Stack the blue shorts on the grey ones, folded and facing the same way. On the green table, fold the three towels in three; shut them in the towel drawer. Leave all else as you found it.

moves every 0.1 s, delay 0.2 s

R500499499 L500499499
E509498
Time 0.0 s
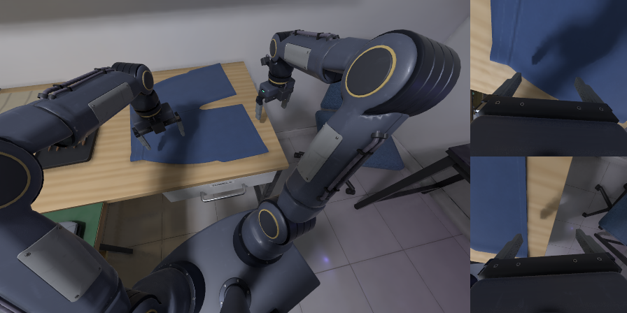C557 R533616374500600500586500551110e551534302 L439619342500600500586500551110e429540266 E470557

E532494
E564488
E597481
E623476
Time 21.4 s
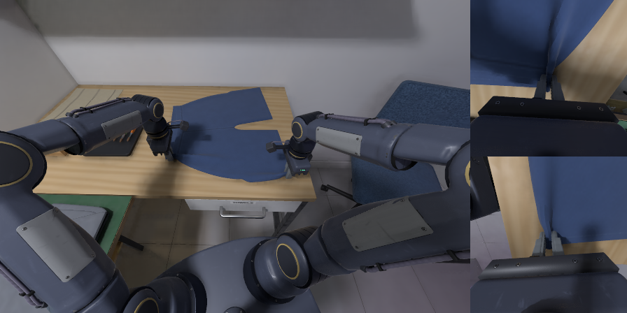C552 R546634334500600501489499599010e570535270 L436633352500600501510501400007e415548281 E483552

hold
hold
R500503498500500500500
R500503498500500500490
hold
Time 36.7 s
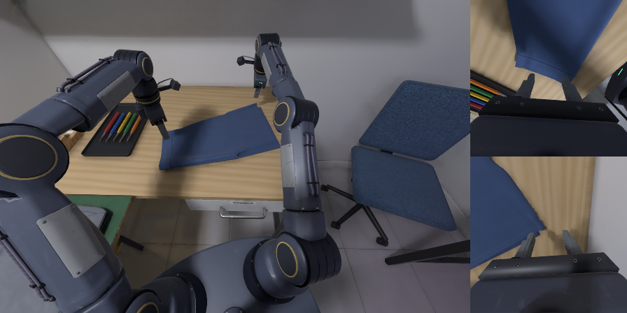C552 R523612435494594533506468594056e538573340 L435609361500600501551501414056e422548284 E483552

R500492488496508502500 L503494486500490500500
R501496493 L501497493500495500500
L500499498
hold
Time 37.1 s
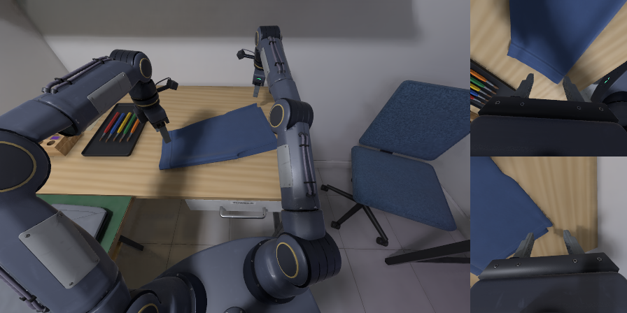C552 R522608431495596526519475595060e536575341 L437606355500600501565501424060e422544278 E483552

hold
R492502494498507501504 L512502500500495500504
R484505489496513501500 L524506501500489500500
R480507487495516501500 L529508501500486500500
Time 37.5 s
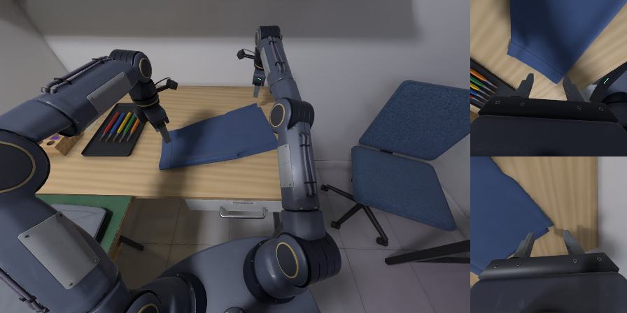C552 R522609431495596526521476595060e536574341 L437607355500600500566501425060e422544278 E483552

R481506486496516501500 L528507501500485500500
R481506486496516501500 L528507501500486499500
R482505487496516502500 L528507501500486499500
R481506487496515502500 L528507501500486500500
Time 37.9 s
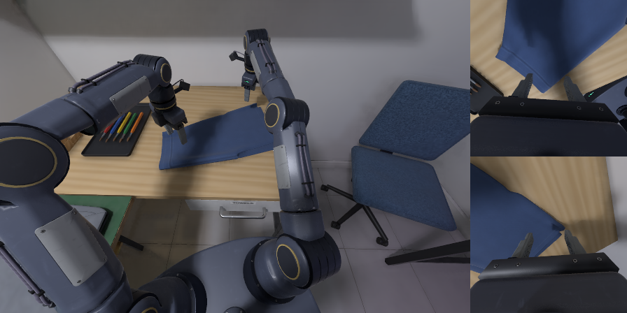C552 R514612425499598520543482589064e532573340 L449610356500600500580500440064e427544280 E483552

R481506486495516501500 L528507502500486500500
R481506486495516501505 L527507501500486500505
R480507487496515502503 L528508501500486500503
R481506487496516502500 L529507501501486500500
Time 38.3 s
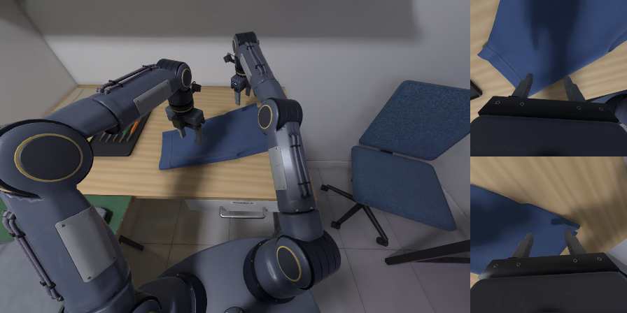C552 R506614420501599513563489577064e528573339 L461613357500600500591500458064e434545284 E483552

R481505487496516501504 L528507502501486500505
R481506487495515501500 L527507502500486500500
R481506487496514501500 L526507501500487499500
R488503491498509501500 L516504500500492499500
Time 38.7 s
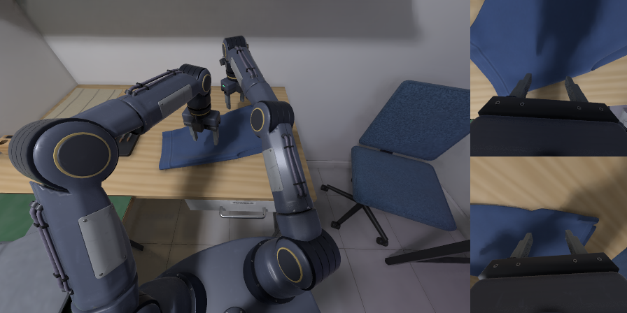C552 R499617416501600508578494562067e523574339 L472616358500600500597500476069e441547287 E483552

Re503504504
hold
Re505507505
R500500498500500500500 L500499499
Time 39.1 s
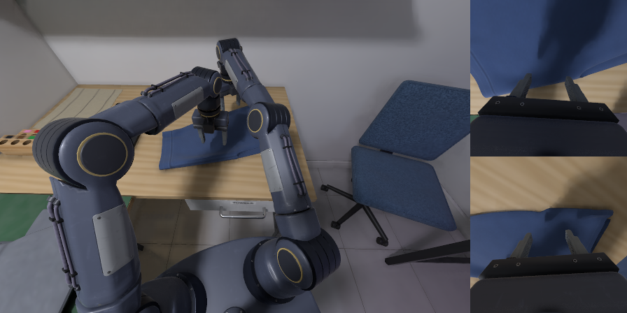C552 R493618413501600504586497551068e521576339 L479619359500600500599500488069e446548289 E483552

Re504506505
hold
Re503507504
hold
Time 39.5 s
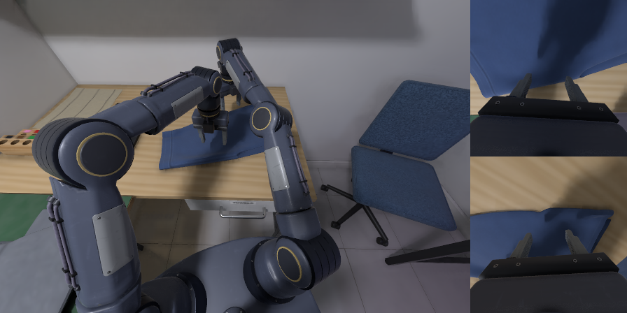C552 R493619413501600503586498551068e523578341 L479618359500600500599500488069e446548289 E483552

Re503508504
R499499498500501500505 L502500499500499500504
R492502494498507501500 L512503500500494500500
R484505489497513501500 L521506501500489500500
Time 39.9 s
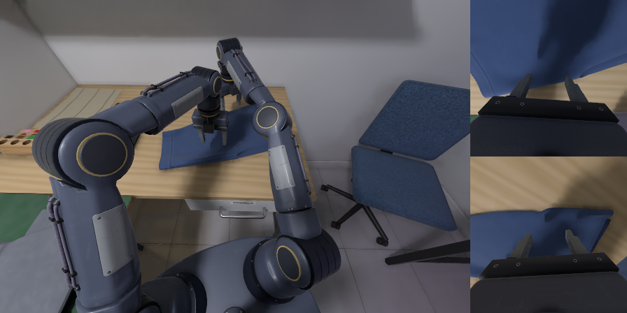C552 R493618413501600503586498551068e525579342 L479618359500600500599500488069e446548289 E483552

R482511489498515501500 L522510500501487500500
R486513492499514500505 L513509499501491500497
R492508495500509500497 L504503499500497500500
R496503497 L500500499
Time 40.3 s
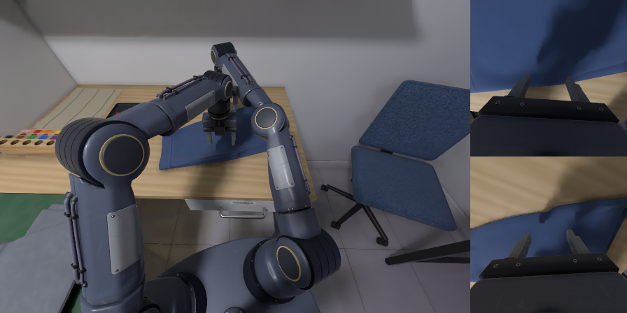C552 R488622410500600500594500535073e524581342 L487622359500600500600500503073e451550290 E483552

hold
R500499498
hold
hold
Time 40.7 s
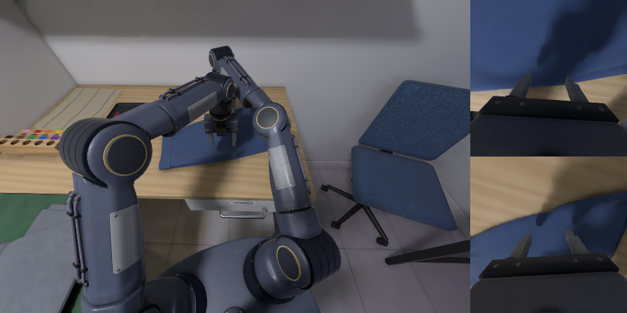C552 R486624409500600500595500530070e525580342 L487622359500600500600500504070e452550291 E483552

hold
R498502499503502501500 L503502499504497500500
R496504498506504501500e522492500 L507506499509494501500
R496504497507505501500 L509507499510494501500e503492491
R496505497508505502500 L508507499510494501500e504494491
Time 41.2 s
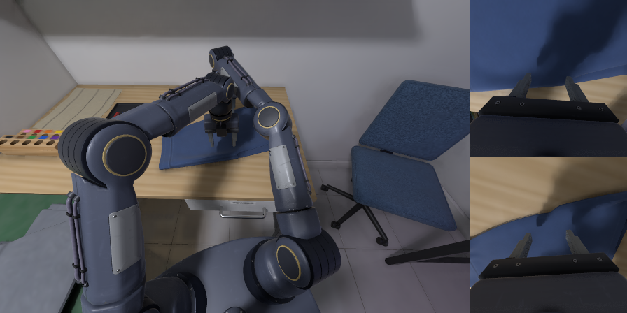C552 R486624409499600502596500529070e527579342 L488623359500600502600500506070e452549290 E483552

R496506498508505502500 L507508499510493501500e506494491
R496505497507504502500 L508507499510493501500
R497506498504502502500 L504506499506496501500
R499508499501501501500 L501508499
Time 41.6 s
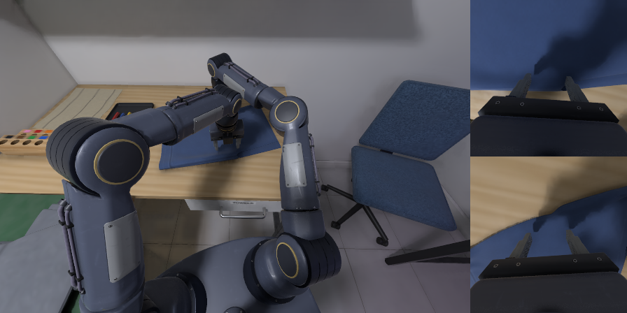C552 R484627409498599513598499521070e536575341 L492627360497599517599500516070e454546285 E483552

R500508499 L499509500
R499508498 L499508499
R500508498 L500508498
R500507499 L500507499
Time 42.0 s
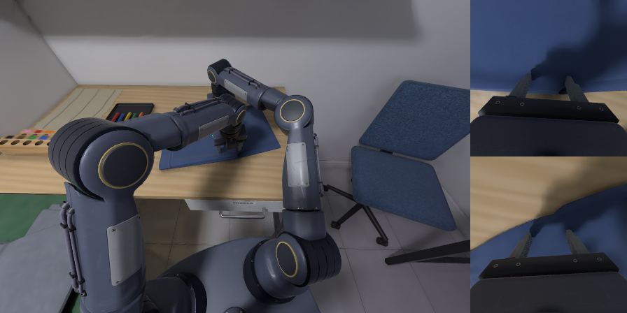C552 R483630408497599517598500519070e539574341 L493630360496597522598500519070e456546285 E483552

R500504499 L499504499
hold
hold
R500503499 L500503499
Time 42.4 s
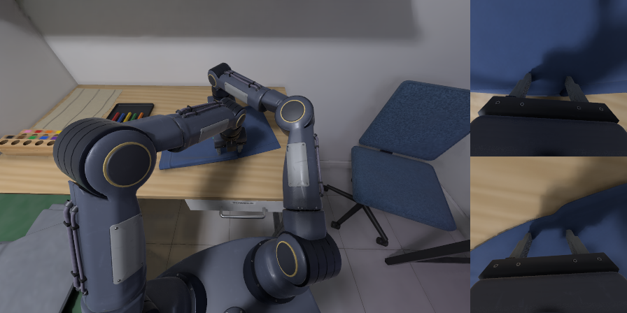C552 R483633408496599517598500519070e539575341 L493633360496597522598500519070e456546285 E483552

R500504499500500500493 L500503499500500500493
hold
hold
R500504499500500500504 L499503499500500500504
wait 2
R499504499499500500493 L500503499500500500493
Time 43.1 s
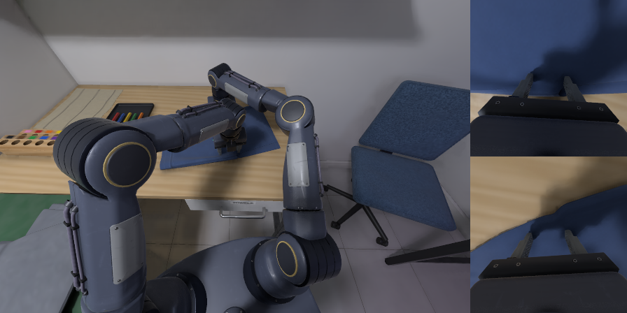C552 R483633409497598517598500519064e539575342 L493633360496597523598500519063e456546286 E483552

hold
hold
R500503499 L500503499499500500504
hold
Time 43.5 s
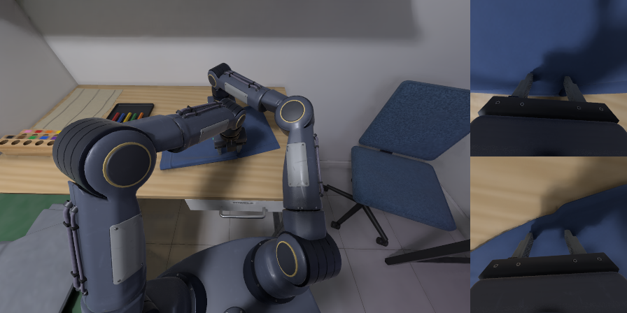C552 R483633409497599517598500519064e539575342 L493633360495597523598500519064e456546286 E483552

hold
R499503499500500500494 L499503499500500500493
hold
L500503499500500500493
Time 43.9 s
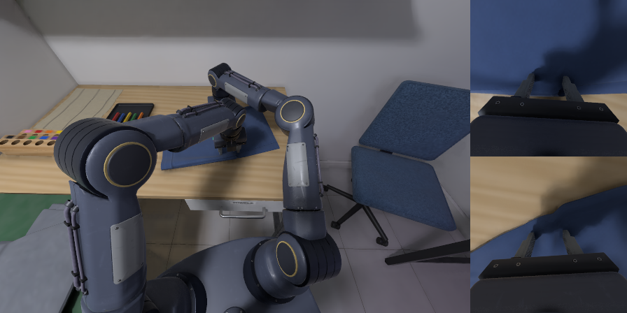C552 R483633409497599517598500519057e539575342 L493633360495597522598500519058e456546286 E483552

L500503499
R500503499500500500493 L500503499500500500493
hold
hold
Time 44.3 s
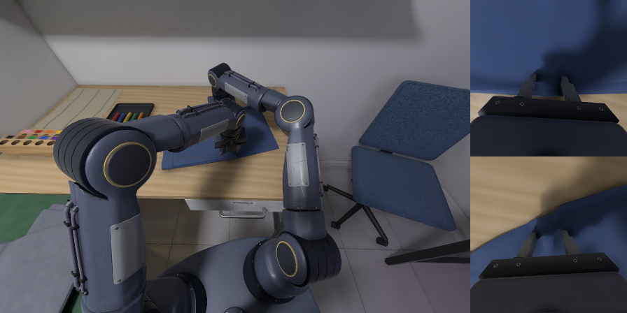C552 R483633409497599517598500519051e539575342 L493633360495597523598500519051e456546286 E483552

hold
R499503499500500500493 L500502499499500500493
hold
hold
hold
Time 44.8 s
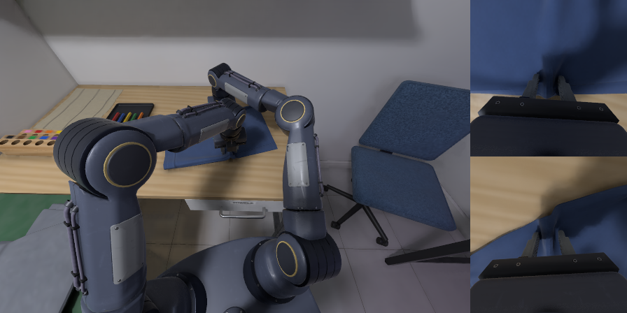C552 R483633408497598517598500519038e539575342 L493633360495597522598500519038e456546286 E483552

R500503499500499500493 L500502498500500500494
hold
L499502499500500500497
hold
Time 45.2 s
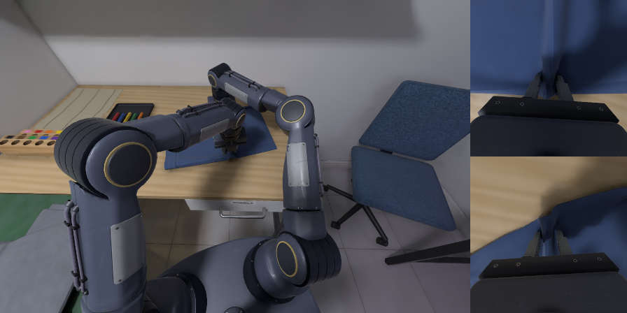C552 R483633408497598517598500519031e539575341 L493633360495597522598500519032e456546286 E483552

R499503499500500500494 L500502499500500500496
hold
R499502499 L500502498500500500497
hold
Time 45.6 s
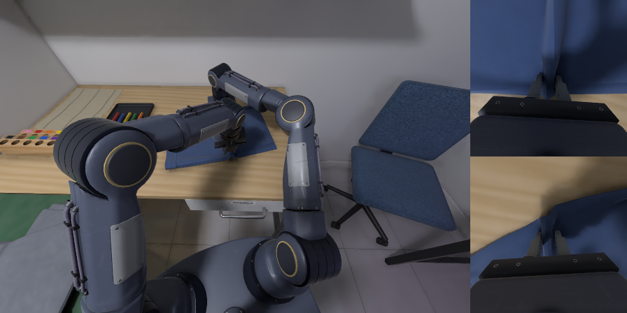C552 R483633408497598517598500519026e539575341 L493633360495597523598500520026e456546286 E483552

R499503499499500500493 L500502499499501500496
hold
R499502499 L500502498500500500497
hold
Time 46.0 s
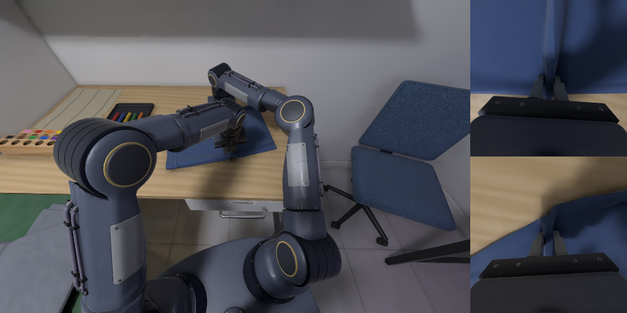C552 R483633409497599517598500519020e539575341 L493633360495597522598500519020e456546286 E483552

R499502499500500500493 L499502498500500500495
hold
hold
hold
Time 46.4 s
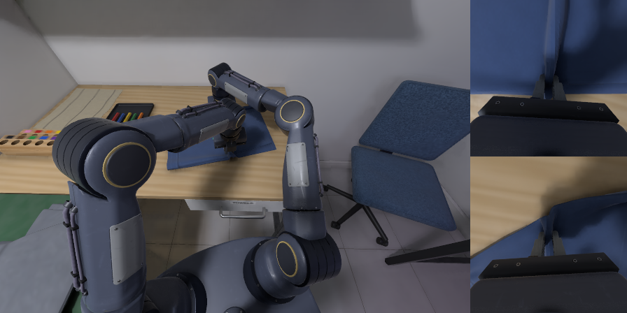C552 R484633409497599517598500519015e539575341 L493633360495597523598500519014e456546285 E483552

R499502499500500500493 L500502499499500500494
hold
hold
hold
R498502499500499500494 L500501498500500500494
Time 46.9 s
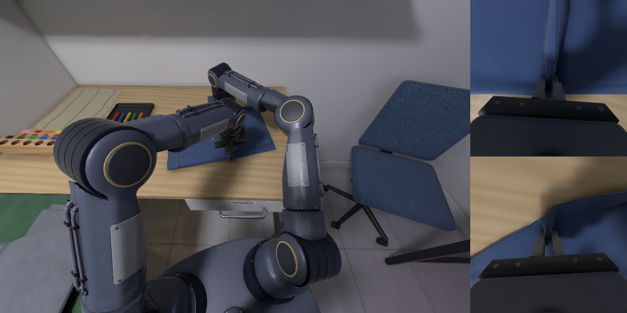C552 R484633409497599517598500519012e539575341 L493633360495597522598500519012e456546286 E483552

hold
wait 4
R499500499 L500500499
R499495499e501495501 L500495499e499495502
R499487499e501487501 L500487498e499487502
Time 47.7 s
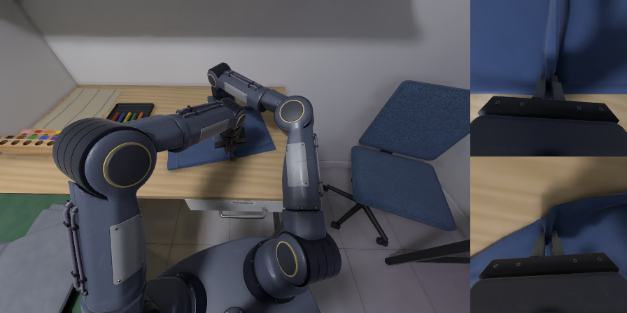C552 R483633409497599517598500519012e539575341 L493633360495597523598500520011e456546285 E483552

R499479498e500480500 L500478498e499480501
R499473498e499478500 L500473498e499478499
R499471499e498478500 L500472499e500478499
R500475499e498479500 L500476499e500479500
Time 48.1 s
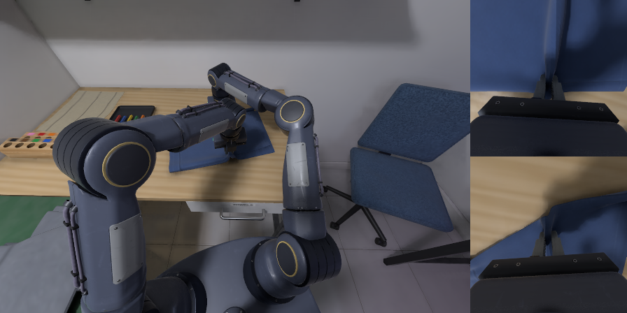C552 R483633408497599516598500519011e539574341 L493633360495597522598500520011e456545285 E483552

R500479499e499480500 L500478499e500480501
R500480499e500481501 L500480499e500480501
R500478499e499480501 L499479499e500480501
R500478499e499480501 L499478499e500479501
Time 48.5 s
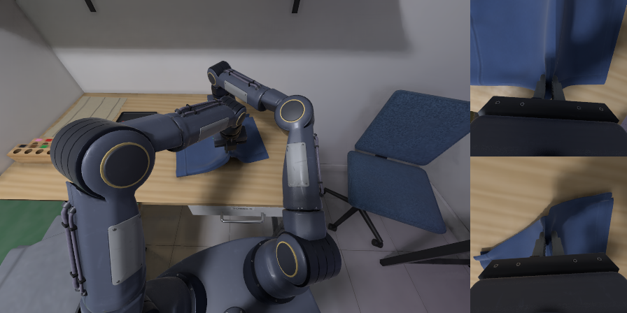C552 R483632408497599516598500520011e539574341 L493631360495597522598500520011e456546285 E483552

R499478499e499480501 L500477499e499479501
R499479499e499480501 L500479499e500480501
R499481499e500481501 L500482499e500480502
R500489499e501487501 L500490498e501486503
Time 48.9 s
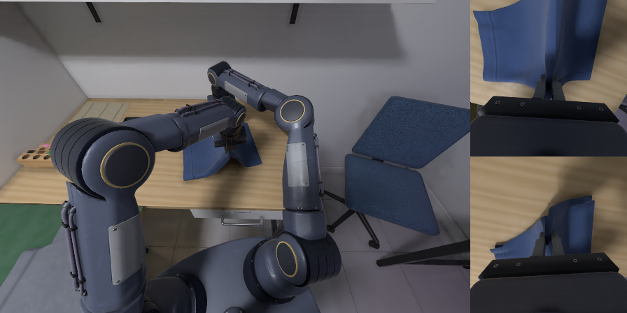C552 R483632408497599516598500520011e539574341 L493632360495597522598500519011e456546285 E483552

Le500495502
L499499499
hold
hold
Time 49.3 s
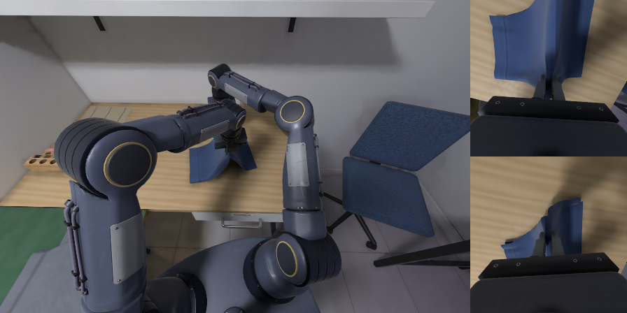C552 R483634408497599516598500519011e539575341 L493634360495597522598500519011e456546285 E483552

hold
hold
R499486494501501500500 L498487494500501499500
R499473490 L497474489500502499500
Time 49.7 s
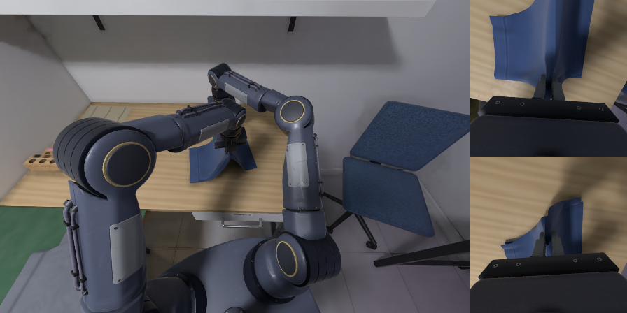C552 R483633408497599516598500520011e539575341 L493633360495597522598500519011e456546285 E483552

R499467487500502500500 L497468486500502500500
R499469488500502500500 L497470487
R499469489500502500500 L497470488500502500500
R499469488500502500500 L496470488500503500500
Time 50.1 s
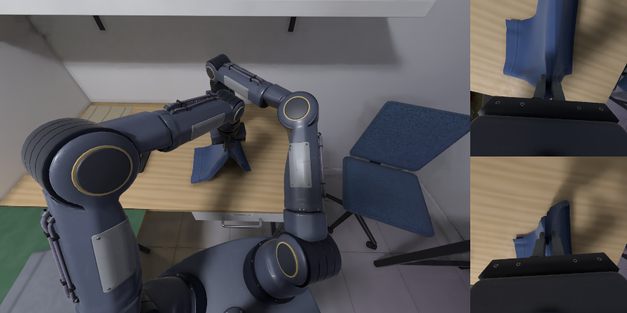C552 R483623405497599517599500517011e540570339 L492623356496597522598500517011e453543281 E483552

R499471486500504500500 L492471486500504500500
R499473484501506500500 L487473484500506500500
R498474484500507500500 L484474483499507500500
R498473484500508500500e498492493 L484474483499508500500
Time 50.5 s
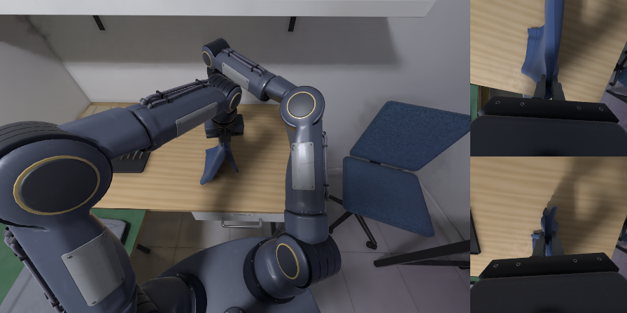C552 R483612400498598517599500514011e539564335 L490612351497597523599500513011e449539274 E483552

R499474484500508500500 L485474483500508500500
R499476484500508500500 L485475483500508500500
R498481485500509501500 L484481486500509501500
R498487487500510502500 L481487489500510503500
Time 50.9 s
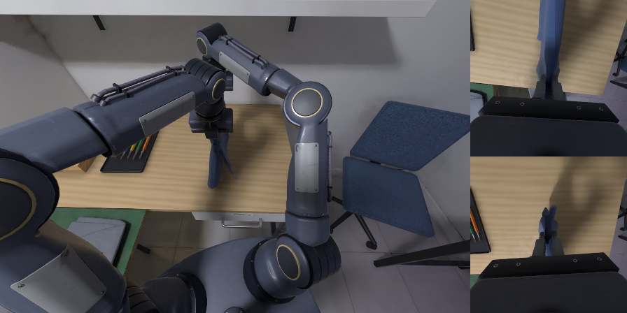C552 R483600393500598518600500501011e539559331 L483600344500597523600500500011e441535266 E483552

R498490488501510503500 L481491491500510503500
R499490487501510503500 L481491491501510503500
R499490487501511503500 L480490490501510503500
R498491487500511503500 L481490490500510503500
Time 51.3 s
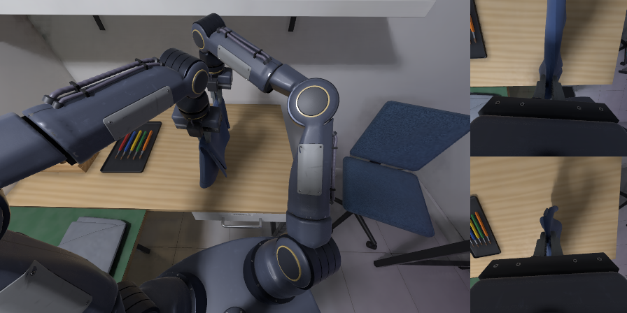C552 R482595389499598518599503488008e540556328 L476595340500597523599502488011e435533260 E483552

R498491487500510503500 L481490491500510503500
R499490488501510503500 L481491491501511503500
R500493488501510503500 L482494493501511503500
R500496488501510503500 L483496495501510503500
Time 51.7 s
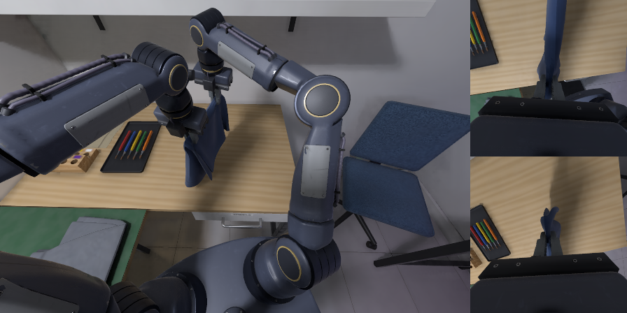C552 R481591383498598519595508471008e542552324 L467591336500597524595507471011e430533254 E483552

R501498489501511503500 L485498497501510503500
R501497489502511502500 L485498497501510503500
R501497488502510502500 L485497497502510503500
R500497488501510503500 L485497497502510502500
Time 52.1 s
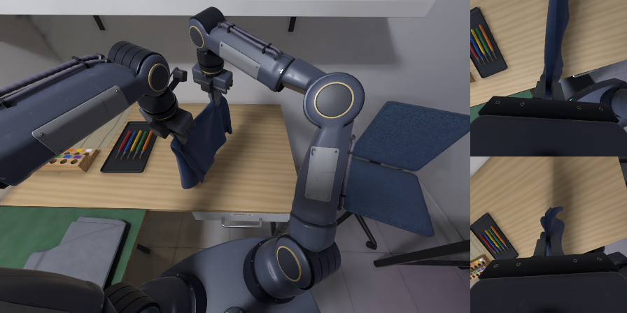C552 R481590378497598521589513456008e544549320 L460590334500597525589512456011e426533249 E483552

R501498488501510503500 L485498496501510502500
R501498488501510502500 L485498497501510503500
R501498488502510502500e505496494 L487498498502511503500
R501498488502511502500 L487499500502511502500
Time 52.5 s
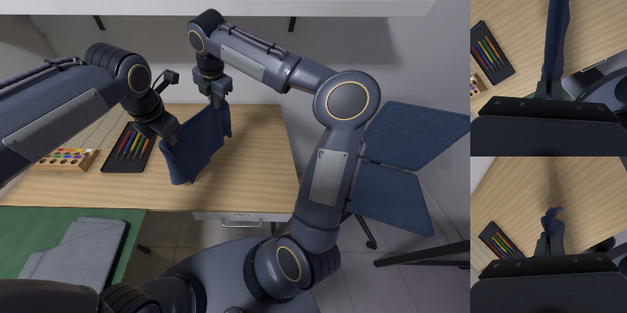C552 R482589374497597524581517444007e547546316 L453589334500596527581516443009e423533245 E483552

R501499488502511502500 L488499501502511502500
R501499488502511502500 L488499501503510502500
R501499487502511502500 L489499501503510502500
R501499487502511502500 L489499501502510502500
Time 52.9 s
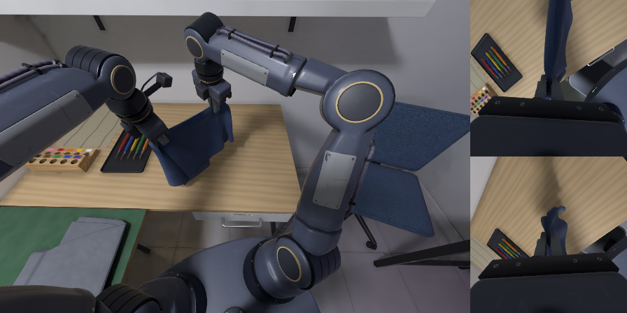C552 R482589369498596527570521432007e549544313 L448589334502595530570520431008e421533243 E483552

R501499488502511502500 L488499501502511503500
R501499489502510502500 L489498501502510502500
R501499492502506502500 L493499500502506501500
L498499499501502501500
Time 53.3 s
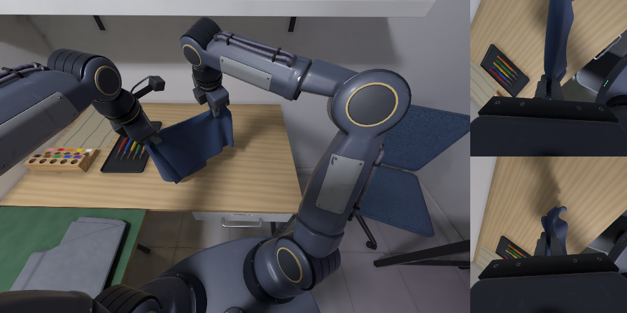C552 R482589364500595530558525422007e550541309 L442589335504594533558525422008e420533240 E483552

hold
hold
L500499499
hold
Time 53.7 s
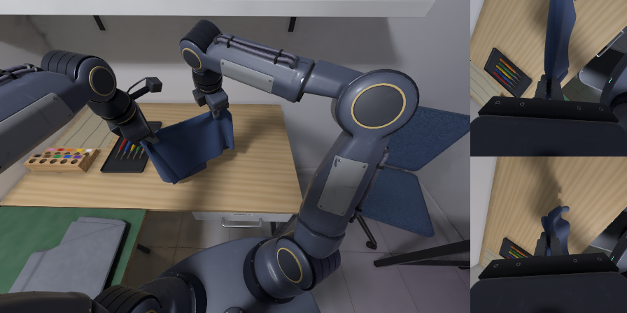C552 R482589363499595531555527421007e551541307 L441589335504594534555526420008e419534239 E483552

hold
hold
hold
hold
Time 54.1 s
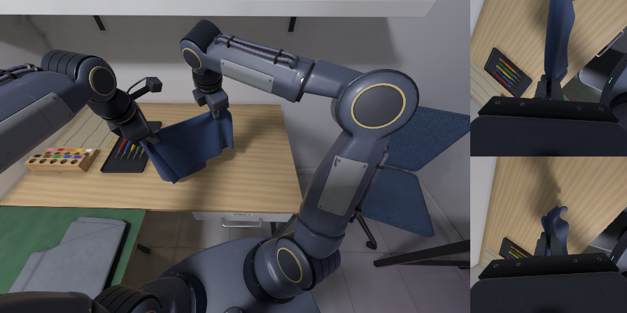C552 R482589363499595531555527421007e551541307 L441589335504594533555526421008e419534240 E483552

hold
hold
hold
hold
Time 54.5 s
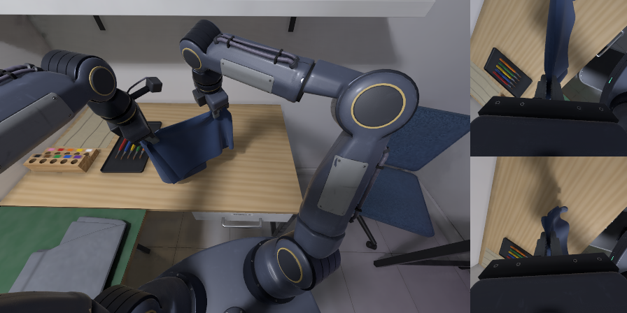C552 R482589363499595531555527421007e551541307 L441589335504594533555526421008e419534240 E483552

hold
hold
hold
hold
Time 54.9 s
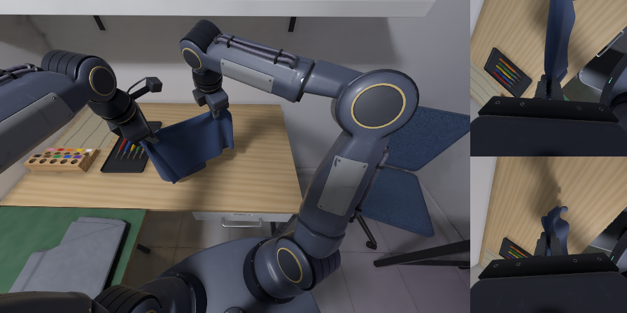C552 R482589363499595531555527421007e551541307 L441589335504594533555526421008e419534240 E483552

hold
hold
hold
hold
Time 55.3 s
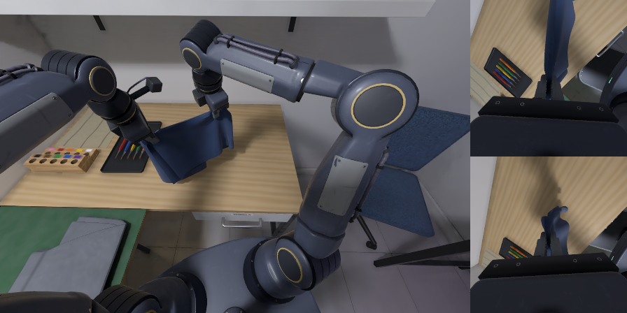C552 R482589363499595531555527421007e551541307 L441589335504594533555526421008e419534240 E483552

B500500503
B499501510
B498501519
B497502529
B496503539
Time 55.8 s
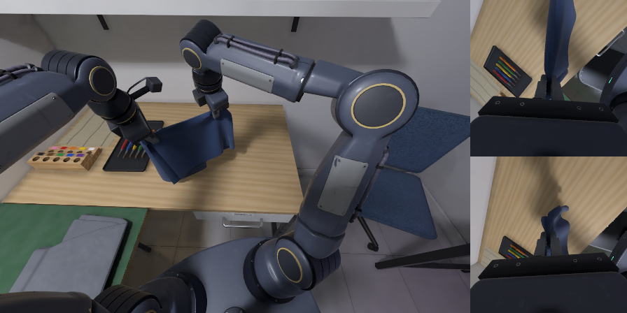C552 R482589363499595531555527421007e552541307 L441589335504594533555526421008e419534240 E483552

B496503548
B495503555
B494504562
B493504568
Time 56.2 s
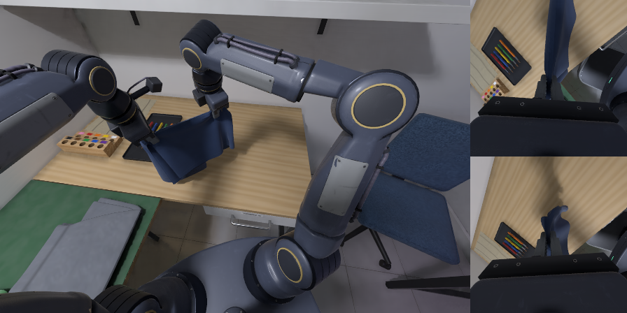C552 R482589363499595531555527421007e553541306 L441589335504594533555526421008e419534241 E483552

B493505575
B493505577
B493505580
B492505581
